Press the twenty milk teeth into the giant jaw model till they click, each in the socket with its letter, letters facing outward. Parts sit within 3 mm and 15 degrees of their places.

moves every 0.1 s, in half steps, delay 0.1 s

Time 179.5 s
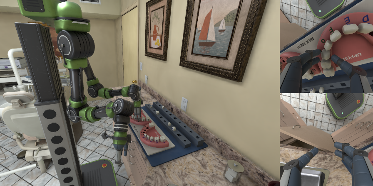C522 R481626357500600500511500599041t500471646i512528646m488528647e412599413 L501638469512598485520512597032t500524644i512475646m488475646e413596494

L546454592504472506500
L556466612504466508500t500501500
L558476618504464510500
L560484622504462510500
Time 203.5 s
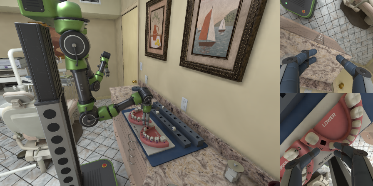C522 R515634442502599488479489403035t500474645i512527646m488526646e430601405 L404592604502599510434493575050t500534646i512467646m488467646e393598528

R556474602496410482500t500499500i500499500
R554480604500408482500
R554484602502408482500
R554486602504410482500
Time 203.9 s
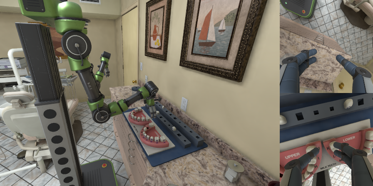C522 R525630459518598491529486405036t500473645i512526647m488526646e444599412 L404592605502599510435493575050t500534646i512467646m488467646e393598528

R556488600506410482500
R556490600510410484500
R558492598510408484500
R558494598512408486500
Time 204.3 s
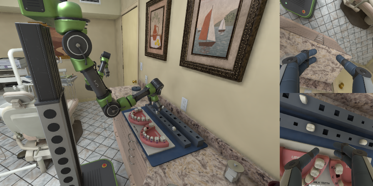C522 R535628477528596506571483432036t500473645i512526647m488526646e457595420 L404592605502599510434493575050t500534646i512467646m488467646e393598527

R558496598514408486500
R560498600516408488500
R560498598518410490500
R556498592518416494500
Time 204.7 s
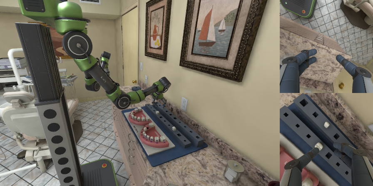C522 R545628495526592528595480477036t500473645i512526647m488526646e471586430 L404592605502599510434493575050t500534646i512467646m488467646e393598527

R550500584516424496500
R536502562512440498500
R522502540508460498500
R508502518506478498500
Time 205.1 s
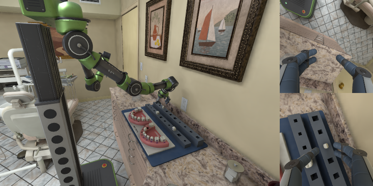C522 R553628509512589544596479516036t500473645i512526647m488526646e488569441 L404592605502599510434493575050t500534646i512467646m488467646e393598527

hold
hold
R498498496500500500500 L498498496
hold
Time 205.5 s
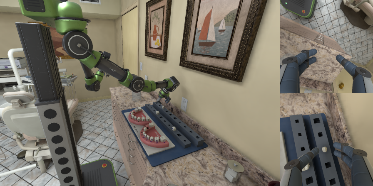C522 R554629511510588547595478521036t500473645i512526647m488526646e492563443 L404592604502599510434493575050t500534646i512467646m488467646e393598527

hold
R498510496t500504500i500495500m500496500
R498524496500498500500
R498538494t500504500i500495500
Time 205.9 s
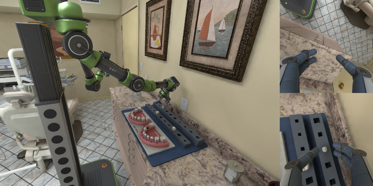C522 R554630511510588547595478522031t500476645i512523647m488524646e492563444 L404592605502599510434493575050t500534646i512467646m488467646e393598527

R498546496t500504500i500495500m500496500
R498544496500498500500t500504500i500495500m500496500
R498538496t500504500i500495500
Rt500504500i500495500m500496500
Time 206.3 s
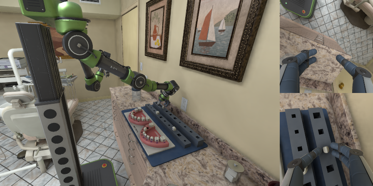C522 R554638511509588547595478523021t500480645i512517647m488520646e496557446 L404592604502599510434493575050t500534646i512467646m488467646e393598527

R496508496t500504500i500495500
Rt500504500i500495500m500496500
Rt500504500i500495500m500496500
Rt500504500i500495500
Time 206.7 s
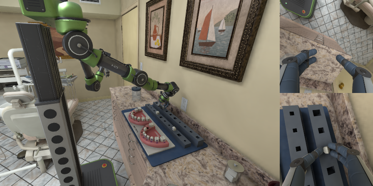C522 R554639511509588547595478523013t500484645i512512647m488516646e497555446 L404592605502599510434493575050t500534646i512467646m488467646e393598527

Rt500504500i500495500m500496500
Rt500499500i500500499m500496500
R496496496t500501500i500498499m500501500
R496486496t500507497i500494497m500497498
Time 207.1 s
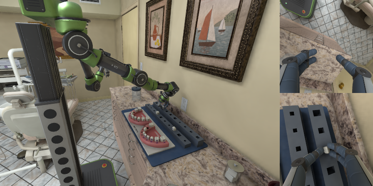C522 R554639511509588547595478523010t500485646i512511647m488514647e497555446 L404592604502599510434493575050t500534646i512467646m488467646e393598527

R496472496t500513495i500490496m500494497
R494456492504496494500t500511495m500493497
R490448484508490488500
R482452468516478474500m500493498
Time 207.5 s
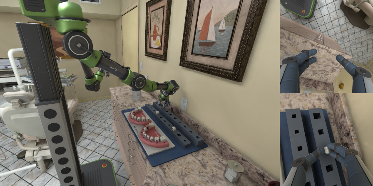C522 R554635510510587547594476524007t500488645i512510647m488514646e494560444 L404592605502599510434493575050t500534646i512467646m488467646e393598527

R474460452522464462500t500511495i500489495m500491497
R464472436524450452500t500512495i500487495m500490497
R458478426522440446500t500513494m500490496
R456484420516432444500
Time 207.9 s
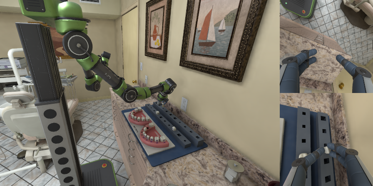C522 R549628502517577562576450541006t500488644i512510647m488513646e478581432 L404592604502599510434493575050t500534646i512467646m488467646e393598527

R456486418512430444500
R456490416504426446500
R454492416498424450500
R454492414490422454500
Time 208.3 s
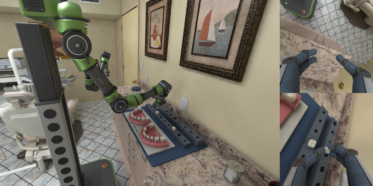C522 R543626490513569571540431560006t500488644i512510647m488513646e468589424 L404592604502599510434493575050t500534646i512467646m488467646e393598527

R454492414486422458500
R454494412480422462500
R452496412474420466500
R452496412468420470500
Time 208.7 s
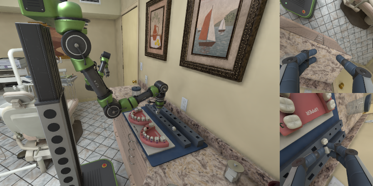C522 R535625475498573568492432573006t500488644i512510647m488513646e459594418 L404592604502599510434493575050t500534646i512467646m488467646e393598527

R452496414464420476500
R452496414460420482500
R450498414456422486500
R450500414452424492500
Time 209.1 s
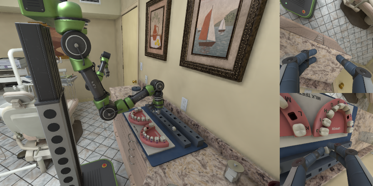C522 R527625460483587546449452571006t500488644i512510647m488513646e453596415 L404592604502599510434493575050t500534646i512467646m488467646e393598527

R450502416448424496500
R450502416446426502500
R450504416444426506500
R450506416444432510500
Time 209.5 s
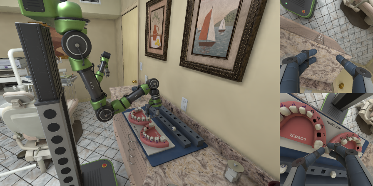C522 R518626443472596503418474550006t500488644i512510647m488513646e447598414 L404592604502599510434493575050t500534646i512467646m488467646e393598527

R454508420446436514500
R462508434456448514500
R470508452468462512500
R482506472480478508500
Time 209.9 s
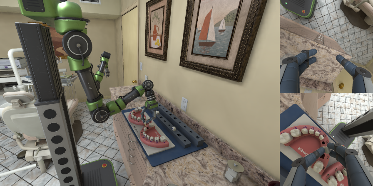C522 R511627432470591471407478530006t500488644i512510647m488513646e442599412 L404592604502599510434493575050t500534646i512467646m488467646e393598527

hold
hold
hold
hold
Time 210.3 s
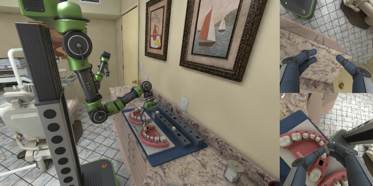C522 R510627430469588463406478525006t500488644i512510647m488513646e440600411 L404592604502599510434493575050t500534646i512467646m488467646e393598527

R500510496502504500500
R500524496502506500500
R502538496502510500500
R502548496502512502500t500512495m500490496
R502548496502510502500
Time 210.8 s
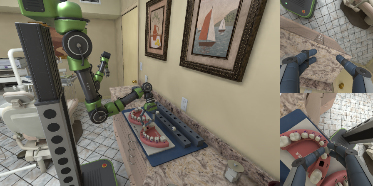C522 R510630429468588464407477527006t500488644i512510647m488513646e440600411 L404592604502599510434493575050t500534646i512467646m488467646e393598527

R500542496
R500536498
R498534498
R498532498
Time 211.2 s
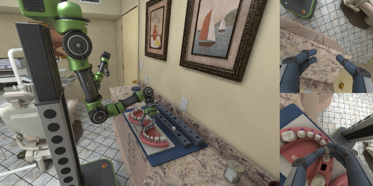C522 R511639429466588466408476531006t500488644i512510647m488513646e439600411 L404592604502599510434493575050t500534646i512467646m488467646e393598527

R498528498
R498524498
R498522498
R498522498
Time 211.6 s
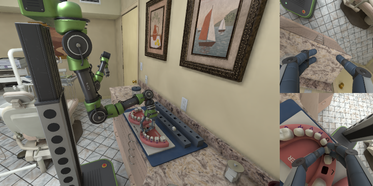C522 R511642429466588466408476531006t500488644i512510647m488513646e439600411 L404592604502599510434493575050t500534646i512467646m488467646e393598527

hold
hold
hold
R498526498t500518491i500481492m500485494
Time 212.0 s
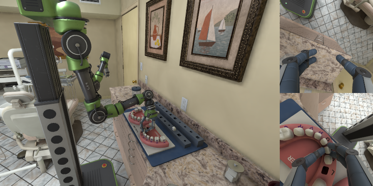C522 R511643429466588466408477531006t500489644i512511647m488513645e440600411 L404592604502599510435493575050t500534646i512467646m488467646e393598527

R496530498t500522489i500478490m500482493
R496532498t500522489
Rt500521489
hold
